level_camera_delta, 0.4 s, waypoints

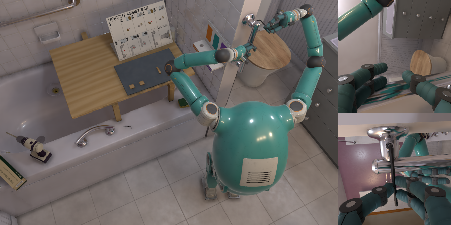R 523 1008 1143, -90 10 -43, 9 100 4, 0, tips 0 -8 145, 12 7 147, -12 8 146. L 464 1144 1100, 77 39 50, -32 92 -21, 22, tips 0 20 145, 12 -19 147, -12 -19 147. Base. Camera 2329, 2 85 53, 100 -2 0

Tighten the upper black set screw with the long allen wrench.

R500495501489500496500t500527484i500475485m500477487 L499500502499500500501t500500500i500500500m500499500 B500500500
